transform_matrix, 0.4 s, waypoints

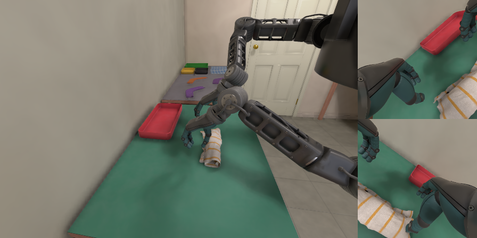R 514 8 111, 0 1 -100, 100 -1 0, 80, tips 15 -1 125, 21 94 126, 4 94 126, -12 95 121. L 546 208 107, 1 0 -100, -98 17 -1, 30, tips 15 -25 124, 21 -69 126, 4 -70 125, -13 -70 122. Camera 508 703 487, 18 -86 -48, -98 -19 -4
right matrix: 0.010 1.000 -0.004 0.514 1.000 -0.010 0.006 0.008 0.006 -0.004 -1.000 0.111; gripper: 0.080; thumb: 0.015 -0.001 0.125; index: 0.021 0.094 0.126; middle: 0.004 0.094 0.126; ring: -0.012 0.095 0.121
left matrix: -0.174 -0.985 0.009 0.546 -0.985 0.174 0.001 0.208 -0.002 -0.009 -1.000 0.107; gripper: 0.030; thumb: 0.015 -0.025 0.124; index: 0.021 -0.069 0.126; middle: 0.004 -0.070 0.125; ring: -0.013 -0.070 0.122

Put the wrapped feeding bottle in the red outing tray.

right matrix: 0.010 1.000 -0.005 0.488 1.000 -0.010 0.005 0.081 0.005 -0.005 -1.000 0.100; thumb: 0.015 0.000 0.124; ring: -0.012 0.094 0.121
left matrix: -0.174 -0.985 0.009 0.601 -0.985 0.174 0.001 0.264 -0.003 -0.008 -1.000 0.124; index: 0.021 -0.069 0.125; middle: 0.004 -0.069 0.125
